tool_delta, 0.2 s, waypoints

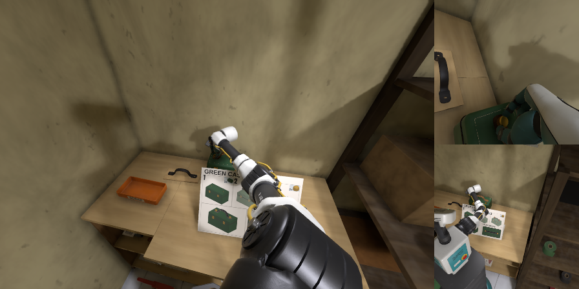R -14 623 726, 0 100 0, -52 0 86, 7, tips 16 31 124, 15 62 126, 6 44 63, -10 42 56, -22 41 51. Base. Head -54 37. Camera 1568, 0 60 80, 100 0 0

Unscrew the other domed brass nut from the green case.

R501499500500500538505t500497500i500503500m500500500r500500500l501500500 B500500500
